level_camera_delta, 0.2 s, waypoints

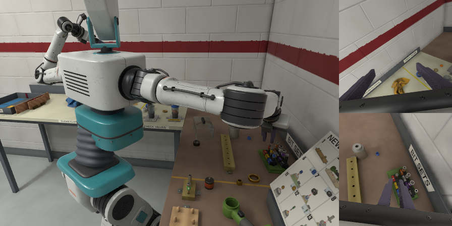R 411 445 772, 31 83 46, 83 0 -56, 19. L -406 97 1344, 47 45 76, 75 25 -61, 128. Base. Camera 564, -1 38 92, 100 2 0

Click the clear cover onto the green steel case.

R467497540500489500500 L500500500
